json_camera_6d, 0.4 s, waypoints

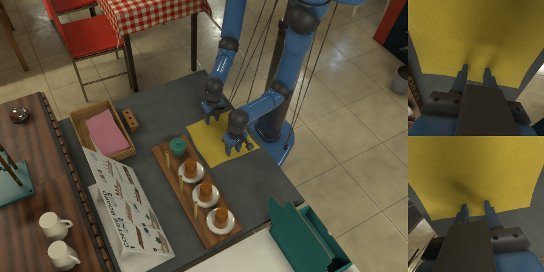R 36 -76 1692, -3 59 80, -88 36 -30, 38. L 126 65 1592, -3 59 80, 89 -36 30, 38. Base. Camera 2130, 3 -59 -81
{"right": {"position": [0.036, -0.076, 1.692], "rotation": [0.465, 0.720, -0.514, -0.885, 0.359, -0.297], "gripper": 0.038}, "left": {"position": [0.126, 0.065, 1.592], "rotation": [-0.464, -0.720, 0.516, 0.886, -0.358, 0.296], "gripper": 0.038}, "base": [0.000, 0.000, 0.000]}

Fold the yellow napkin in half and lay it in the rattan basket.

{"right": {"position": [0.035, -0.074, 1.696], "rotation": [0.465, 0.721, -0.514, -0.885, 0.358, -0.297], "gripper": 0.032}, "left": {"position": [0.125, 0.067, 1.594], "rotation": [-0.464, -0.720, 0.517, 0.886, -0.357, 0.297], "gripper": 0.032}, "base": [0.000, 0.000, 0.000]}
